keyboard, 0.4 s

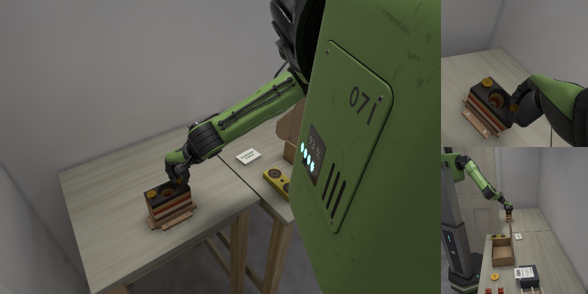R -128 563 553, -1 100 0, -72 -1 69, 13, tips 15 35 123, 23 62 124, 6 64 125, -10 42 56. Base. Camera 686, -1 62 78, 100 2 0

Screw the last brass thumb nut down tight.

> w2 k2 e31 l1 x13 thumb 0 -1 1 middle -1 -1 0 ring 0 2 -1
